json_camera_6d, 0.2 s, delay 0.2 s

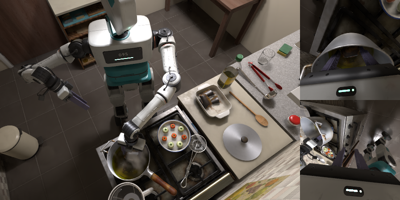R -345 27 988, 50 52 69, -50 -48 72, 40. L -97 297 1015, -5 64 77, 95 26 -15, 79. Base. Camera 1978, -1 -48 -88
{"right": {"position": [-0.345, 0.027, 0.988], "rotation": [-0.710, 0.704, -0.022, -0.497, -0.479, 0.723], "gripper": 0.040}, "left": {"position": [-0.097, 0.297, 1.015], "rotation": [0.293, -0.724, 0.625, 0.955, 0.256, -0.151], "gripper": 0.079}, "base": [0.000, 0.000, 0.000]}

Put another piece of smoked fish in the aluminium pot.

{"right": {"position": [-0.345, 0.027, 0.988], "rotation": [-0.710, 0.704, -0.022, -0.497, -0.479, 0.723], "gripper": 0.040}, "left": {"position": [-0.098, 0.294, 1.010], "rotation": [0.293, -0.723, 0.625, 0.955, 0.256, -0.151], "gripper": 0.094}, "base": [0.000, 0.000, 0.000]}
